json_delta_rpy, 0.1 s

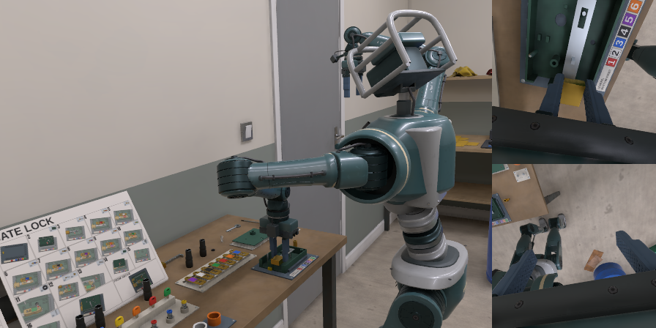R 311 -358 504, 0 0 -100, 0 -100 0, 110. L 348 153 45, 0 0 -100, -100 -1 0, 29. Base. Camera -287 1182 595, 57 -79 -21, -82 -58 -5

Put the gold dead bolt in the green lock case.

{"left": {"position": {"x": 0.0, "y": 0.0, "z": -2.1}, "grip": 0.20}}
